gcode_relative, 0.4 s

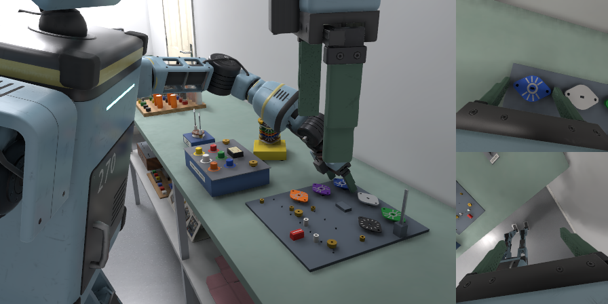R 398 -312 441, 0 0 -100, 0 -100 0, 110. L 622 386 27, 46 20 -87, 41 -91 0, 87. Base. Camera 325 -639 547, -3 93 -37, 100 2 -4

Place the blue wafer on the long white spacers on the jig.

T2 G91 G1 X0.1 Y0.1 Z0.6 A0.0 B0.0 C0.0 S69.8
